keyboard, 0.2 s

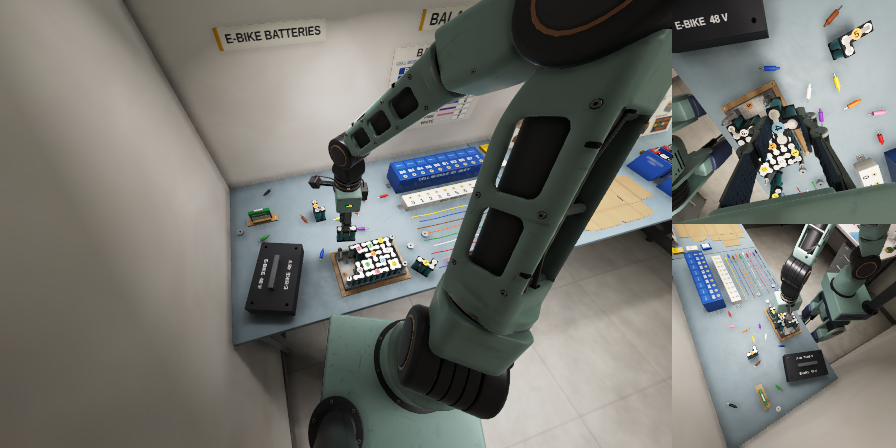R 26 575 388, -1 100 1, -7 -1 100, 40. Base. Camera 752, 0 83 56, 100 0 0

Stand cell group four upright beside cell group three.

> d3 f4 s24 q8 x12
